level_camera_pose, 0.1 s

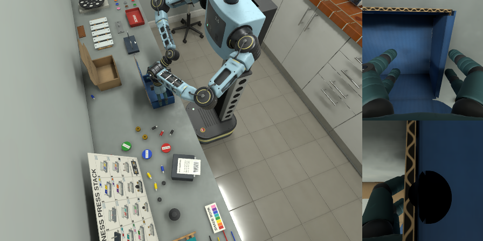R -225 984 817, -72 64 -26, 34 0 -94, 8, tips 18 -12 128, 19 12 128, -19 10 128, -19 -11 128. L -138 965 648, 1 100 -5, 34 -5 -94, 80, tips 19 48 131, 19 -48 131, -19 -48 131, -19 48 131. Base. Camera 1883, -2 89 45, 100 2 0
R444746454428564474534500406008t500500500i500500500m500500500r500500500 L466741412501600495534495406080t500500500i500500500m500500500r500500500 B500500500

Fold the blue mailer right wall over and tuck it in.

R444748454428564474534500406004t500499499i500496498m500497498r500504498 L465741412501600495534495406079i500501500m500501500r500501500
